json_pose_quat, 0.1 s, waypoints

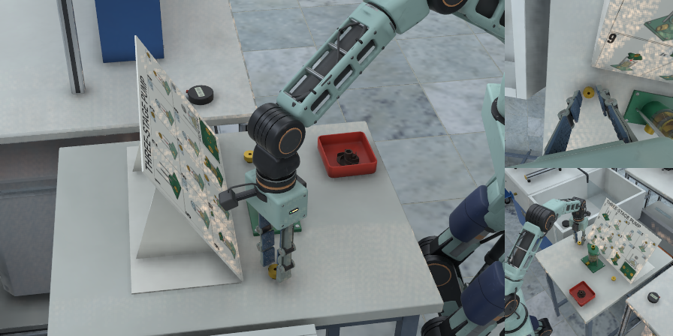R 510 370 36, -1 -1 -100, 63 -78 0, 35. Base. Camera 466 1402 1059, 6 -78 -62, -100 -8 0
{"arm": {"position": [0.510, 0.370, 0.036], "rotation": [0.003, 0.942, 0.334, -0.005], "gripper": 0.035}, "base": [0.000, 0.000, 0.000]}

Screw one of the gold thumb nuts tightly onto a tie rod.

{"arm": {"position": [0.510, 0.370, 0.031], "rotation": [0.001, 0.945, 0.327, -0.002]}}
